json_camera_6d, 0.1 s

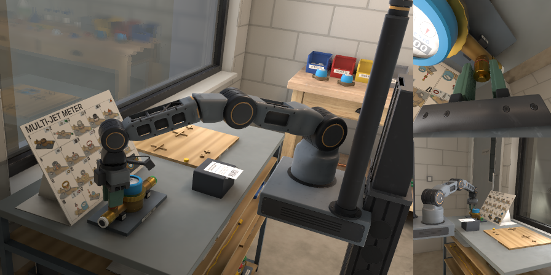R -256 167 1114, -9 92 38, 57 36 -73, 25. Base. Camera 694, 10 -92 -38
{"arm": {"position": [-0.256, 0.167, 1.114], "rotation": [0.813, -0.151, 0.563, 0.575, 0.364, -0.733], "gripper": 0.025}, "base": [0.000, 0.000, 0.000]}

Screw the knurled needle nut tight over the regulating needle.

{"arm": {"position": [-0.256, 0.168, 1.113], "rotation": [0.828, -0.141, 0.543, 0.553, 0.368, -0.747], "gripper": 0.020}, "base": [0.000, 0.000, 0.000]}
